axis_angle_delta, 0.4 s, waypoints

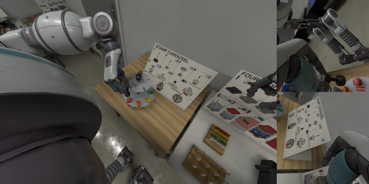R 622 -162 314, 10 -5 -99, 50 87 0, 16, tips 21 33 153, 23 83 154, 9 55 93. L 333 277 252, 24 -43 -87, 87 49 -1, 6, tips 21 -40 152, 25 -77 154, 9 -55 79. Base. Head 44 57. Camera 186 49 620, 39 38 -84, 69 -72 0

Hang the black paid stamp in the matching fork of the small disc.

right position: 0.0 0.0 0.0; thumb: 0.0 0.0 0.0; index: 0.0 0.0 0.0; middle: 0.0 0.0 -0.1
left position: 0.2 0.0 0.0; rotation: -0.95 0.15 0.27 0.2; gripper: 0.0; thumb: 0.4 -2.3 -0.8; index: 0.2 2.3 -0.8
base: 0.0 0.0 0.0
head: -0.1 -0.1
